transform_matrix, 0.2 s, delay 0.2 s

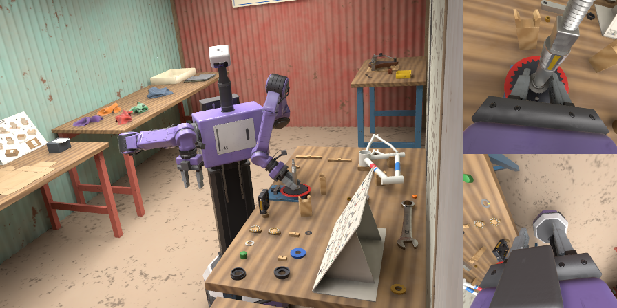R 470 -280 221, 0 0 -100, -61 -80 0, 51. L 358 195 54, 50 58 -64, 76 -65 0, 40. Base. Camera 2061 -484 933, -91 21 -35, 27 95 -13
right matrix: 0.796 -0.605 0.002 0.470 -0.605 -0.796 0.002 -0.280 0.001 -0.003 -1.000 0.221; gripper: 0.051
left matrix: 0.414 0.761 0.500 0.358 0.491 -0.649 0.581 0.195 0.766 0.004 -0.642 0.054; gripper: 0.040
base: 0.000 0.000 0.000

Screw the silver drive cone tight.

right matrix: 0.796 -0.605 0.003 0.470 -0.605 -0.796 0.002 -0.280 0.001 -0.004 -1.000 0.221
left matrix: 0.421 0.760 0.495 0.357 0.492 -0.650 0.579 0.195 0.762 0.000 -0.648 0.054; gripper: 0.053
